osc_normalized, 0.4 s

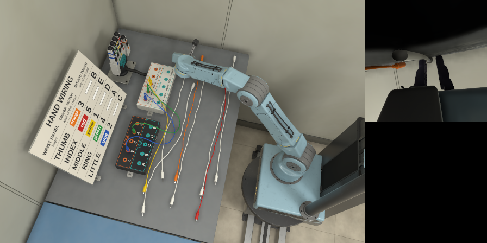R 634 -362 14, 3 -76 -64, 100 2 2, 19. Base. Camera 468 594 1296, 9 -43 -90, -97 -23 1

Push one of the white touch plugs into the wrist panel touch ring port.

[-0.004, -0.004, -0.003, 0.000, 0.000, 0.000, 1.00, 0.000, 0.000, 0.000]
